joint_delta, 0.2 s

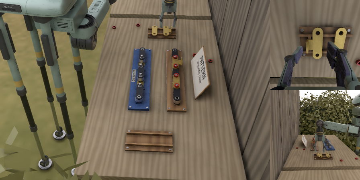R joints -91 101 81 87 79 100 83, 609 398 73, 0 0 -100, -99 -15 0, 64. Torso joints 619. Base. Camera 777 -1319 1125, -16 71 -68, 98 21 -1

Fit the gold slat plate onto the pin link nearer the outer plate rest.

R500495505502505495499500 B500500500
